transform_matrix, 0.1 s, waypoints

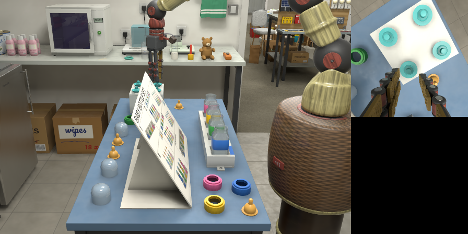R 495 -525 168, 0 0 -100, -75 -66 0, 36. Base. Camera 924 867 578, -32 -86 -39, -94 35 1
matrix: 0.660 -0.751 0.003 0.495 -0.751 -0.661 -0.002 -0.525 0.003 -0.001 -1.000 0.168; gripper: 0.036
base: 0.000 0.000 0.000

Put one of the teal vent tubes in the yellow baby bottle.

matrix: 0.669 -0.743 0.005 0.497 -0.743 -0.669 -0.004 -0.526 0.006 -0.001 -1.000 0.142
base: 0.000 0.000 0.001
